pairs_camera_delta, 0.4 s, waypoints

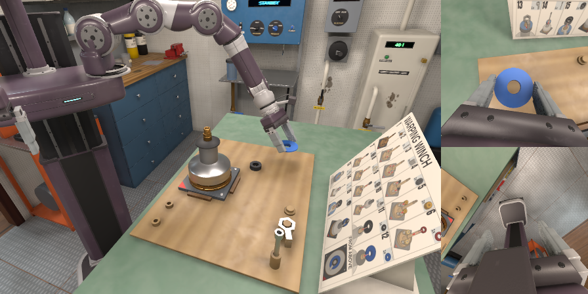R -430 15 483, 3 85 53, -87 29 -41, 94. L 236 -11 870, 48 87 11, -64 43 -64, 72. Base. Camera 548, -3 -85 -53

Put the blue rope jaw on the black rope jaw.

R: position x=-1 y=+0 z=+0 rotation rx=+0.0 ry=+0.1 rz=-0.2 | L: position x=-122 y=-64 z=-78 rotation rx=+0.3 ry=+4.5 rz=+3.4 grip=-10 | base forward=+0 left=+0 turn_left=+0.0
